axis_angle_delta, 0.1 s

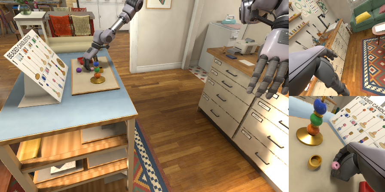R 382 -455 29, 0 0 -100, 98 -18 0, 22, tips 15 28 124, 22 65 125, 5 64 125, -11 40 65, -27 38 58. L 593 424 332, 0 0 -100, -100 0 0, 96, tips 15 12 123, 26 -105 124, 5 -106 125, -16 -106 122, -40 -102 103. Base. Camera 1092 346 542, -72 -38 -58, -51 86 6

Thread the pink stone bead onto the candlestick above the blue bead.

right position: 0.0 0.0 0.0; rotation: 0.35 0.80 -0.48 0.1; gripper: 0.7; thumb: 0.2 1.3 -0.4; index: -0.1 -0.6 -0.1; middle: 0.0 -0.4 -0.1; ring: 0.0 0.0 -0.3; little: 0.0 -0.1 -0.1
left position: 0.0 0.0 0.0
base: 0.0 0.0 0.0
